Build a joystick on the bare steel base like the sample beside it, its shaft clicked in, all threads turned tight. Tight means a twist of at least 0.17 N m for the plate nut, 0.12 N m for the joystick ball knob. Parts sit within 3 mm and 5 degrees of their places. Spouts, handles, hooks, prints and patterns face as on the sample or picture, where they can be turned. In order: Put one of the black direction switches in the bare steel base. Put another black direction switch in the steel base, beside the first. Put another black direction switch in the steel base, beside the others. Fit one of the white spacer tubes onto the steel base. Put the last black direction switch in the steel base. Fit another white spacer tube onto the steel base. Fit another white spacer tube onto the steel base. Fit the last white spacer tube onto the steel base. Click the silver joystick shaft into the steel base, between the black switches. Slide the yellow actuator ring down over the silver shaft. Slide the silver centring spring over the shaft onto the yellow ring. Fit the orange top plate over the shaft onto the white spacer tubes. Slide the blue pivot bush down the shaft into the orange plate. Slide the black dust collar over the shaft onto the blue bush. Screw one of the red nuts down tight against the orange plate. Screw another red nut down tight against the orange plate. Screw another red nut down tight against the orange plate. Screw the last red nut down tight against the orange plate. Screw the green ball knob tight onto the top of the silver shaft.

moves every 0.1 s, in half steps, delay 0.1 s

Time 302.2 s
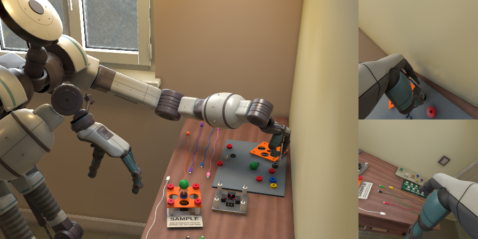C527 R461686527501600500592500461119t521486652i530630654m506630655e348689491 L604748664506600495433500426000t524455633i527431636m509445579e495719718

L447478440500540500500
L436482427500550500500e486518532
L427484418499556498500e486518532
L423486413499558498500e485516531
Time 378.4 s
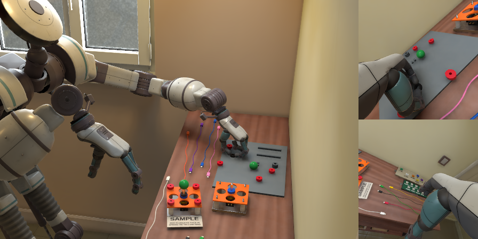C527 R461686527501600500592500461119t521486652i530630654m506630655e348690491 L562762686499600497413501549006t524462633i527425635m509446589e462722784

Lm500500496
L500496500m500500496
L500488500
L501474497m500499497
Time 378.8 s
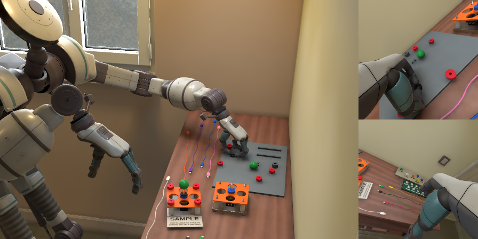C527 R461686527501600500592500461119t521486652i530630654m506630655e348690491 L562762686499600497413501549006t524462633i527425635m509446584e462722784

L499464492
L498458475500502500500
L494460453500506500500
L493462431500508500500e534506458
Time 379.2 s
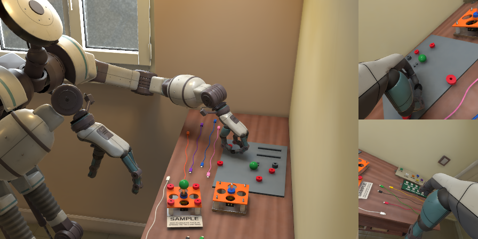C527 R461686527501600500592500461119t521486652i530630654m506630655e348690491 L561756684499600497413501549007t524462633i527425635m509445581e463720783

L491466414500508500500e541510448
L488464400500510500500
L486468393500512500500
L487466390500512500500
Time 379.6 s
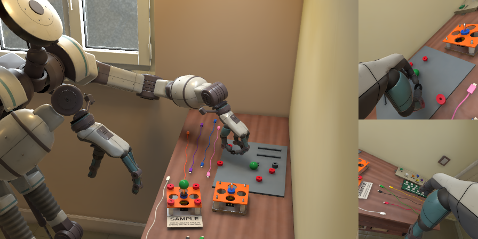C527 R461686527500600500592500461119t521486652i530630654m506630655e348690491 L560749668499600497416501554007t524462633i527425635m509445581e471723773

L489468389500512500500
L489468389500512500500
L486470388500512500500
L486472388500512500500
